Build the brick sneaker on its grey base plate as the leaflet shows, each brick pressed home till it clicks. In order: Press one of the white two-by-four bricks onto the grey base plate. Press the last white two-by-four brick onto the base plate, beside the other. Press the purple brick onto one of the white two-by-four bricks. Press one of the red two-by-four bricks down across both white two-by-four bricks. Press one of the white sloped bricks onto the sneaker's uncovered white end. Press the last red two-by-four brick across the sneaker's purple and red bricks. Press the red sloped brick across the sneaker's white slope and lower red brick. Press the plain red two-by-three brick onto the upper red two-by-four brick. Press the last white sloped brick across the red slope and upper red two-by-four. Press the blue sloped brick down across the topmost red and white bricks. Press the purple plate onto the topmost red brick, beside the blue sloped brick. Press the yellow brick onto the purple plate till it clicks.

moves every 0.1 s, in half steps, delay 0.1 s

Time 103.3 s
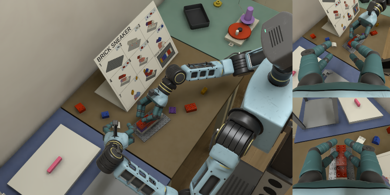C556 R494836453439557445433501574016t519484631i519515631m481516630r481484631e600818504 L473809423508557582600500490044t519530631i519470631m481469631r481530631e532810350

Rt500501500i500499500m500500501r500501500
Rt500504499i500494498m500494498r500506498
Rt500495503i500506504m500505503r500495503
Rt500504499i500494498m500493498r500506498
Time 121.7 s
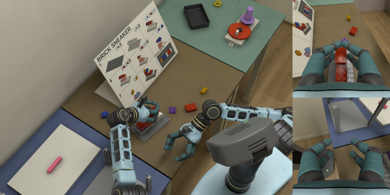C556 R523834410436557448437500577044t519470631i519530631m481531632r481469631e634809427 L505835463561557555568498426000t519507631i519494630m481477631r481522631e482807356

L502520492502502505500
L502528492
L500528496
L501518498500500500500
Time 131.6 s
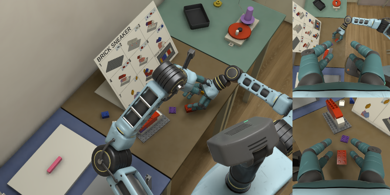C556 R544844476421557479475500597044t519470631i519530631m481531632r481469631e638803430 L533744431532578553585501447044t519530631i519470631m481471631r481530631e472756368

L506610476488470505500
L498628470
L492634467500494500500
L488634462505504498500
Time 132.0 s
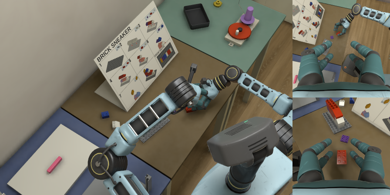C556 R544844476421557479475500597044t519470631i519530631m481531632r481469631e638803430 L534762428521582553592501461044t519530631i519470631m481471631r481530631e469759366

L487634460509512496500
L485634459513518493500
L486636457516524490500e453616404
L487636455517530489500e458616386
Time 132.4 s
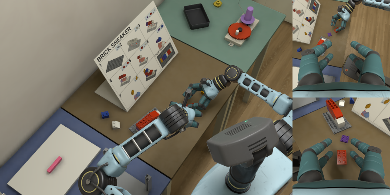C556 R544844476421557479475500597044t519470631i519530631m481531632r481469631e638803430 L532785422527578557590501456044t519530631i519470631m481471631r481530631e460775357

L488634453521534486500
L490632454522536484500e477600357
L490628454523538482500e488582354
L491620457521538482500
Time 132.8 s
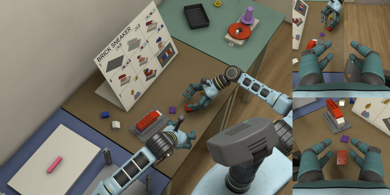C556 R544844476421557479475500597044t519470631i519530631m481531632r481469631e638803430 L530807415544568558580500439044t519530631i519470631m481471631r481530631e454793337

L491608461520534483500
L493576474514522487500
L496540487508512493500
hold
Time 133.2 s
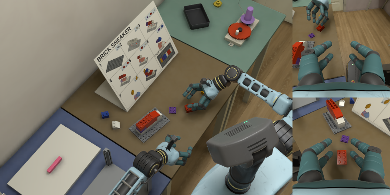C556 R544844476421557479475500597044t519470631i519530631m481531632r481469631e638803430 L529823410560558556568501427044t519530631i519470631m481471631r481530631e453801318

L499504497
hold
hold
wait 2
R502520501
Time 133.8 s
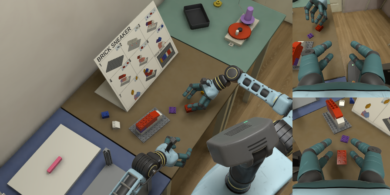C556 R544844476421557479475500597044t519470631i519530631m481531632r481469631e638803430 L529824410561557555567501426044t519530631i519470631m481471631r481530631e453801316

R504540502500502500500t500505500i500494500m500494500r500505500
R502552501
R501550498t500505500m500494500r500506500
R501534498500500500500t500506500i500494500m500494500r500506500
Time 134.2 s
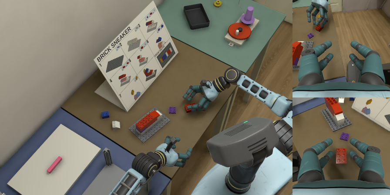C556 R544849477421557480475500597038t519473631i519527632m481528632r481472631e636805429 L529824410561557555567501426044t519530631i519470631m481471631r481530631e453801316

Rt500506500i500494500m500494500r500506500
Rt500506500i500494500m500494500r500506500
Rt500506500i500494500m500498500r500501500
Rt500506499i500494499m500499499
